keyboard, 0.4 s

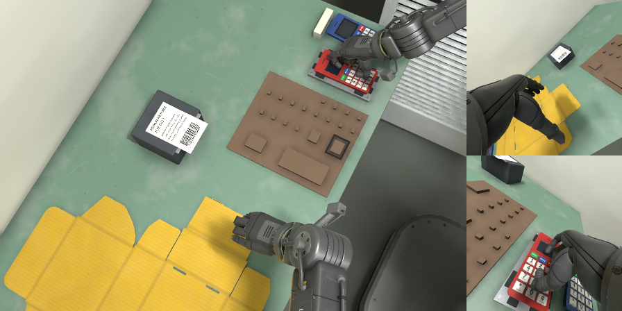R 150 1186 565, -11 98 -17, -86 -1 51, 21, tips 14 16 90, 14 62 92, 6 37 55, -8 33 49, -18 32 45. L -30 999 168, 0 100 0, 88 0 -48, 81, tips 13 10 103, 18 -89 104, 3 -90 105, -11 -90 102, -24 -88 86. Camera 2010, -9 95 30, 100 9 0

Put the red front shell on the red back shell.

R> d3 r7 s1 q1 l3 z2 thumb 0 -1 0 middle 0 0 1 ring 0 -1 2 little 0 0 1
